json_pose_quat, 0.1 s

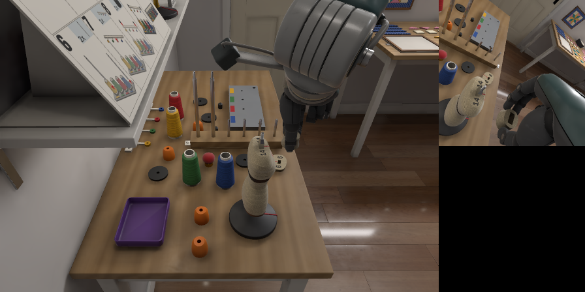R 419 -248 305, -4 -1 -100, -11 -99 1, 25, tips 16 26 124, 24 66 125, 7 66 125, -10 42 58, -22 41 53. Base. Camera 475 139 591, 13 -76 -63, -99 -16 -1
{"arm": {"position": [0.419, -0.248, 0.305], "rotation": [0.004, 0.998, -0.054, -0.022], "gripper": 0.025, "thumb": [0.016, 0.026, 0.124], "index": [0.024, 0.066, 0.125], "middle": [0.007, 0.066, 0.125], "ring": [-0.010, 0.042, 0.058], "little": [-0.022, 0.041, 0.053]}, "base": [0.000, 0.000, 0.000]}

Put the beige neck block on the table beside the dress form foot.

{"arm": {"position": [0.401, -0.231, 0.255], "rotation": [-0.001, 0.993, -0.114, -0.024], "gripper": 0.011, "thumb": [0.017, 0.033, 0.123], "index": [0.023, 0.063, 0.125], "middle": [0.007, 0.064, 0.124], "ring": [-0.011, 0.042, 0.058], "little": [-0.021, 0.041, 0.052]}}
